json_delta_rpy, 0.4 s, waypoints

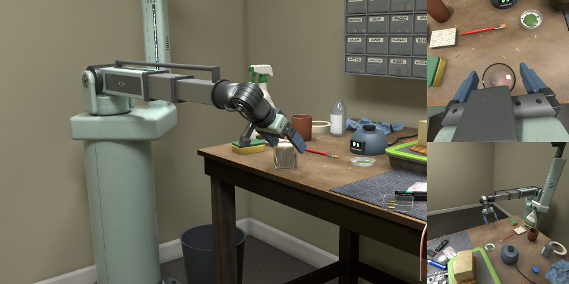R 462 694 70, -54 45 -71, 64 77 0, 94. Camera 1908 751 421, -96 -18 -23, -18 98 -4

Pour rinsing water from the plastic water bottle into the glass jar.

{"arm": {"position": {"x": -28.1, "y": 17.4, "z": 42.6}, "rotation": {"roll": -0.4, "pitch": -0.4, "yaw": -3.3}}}
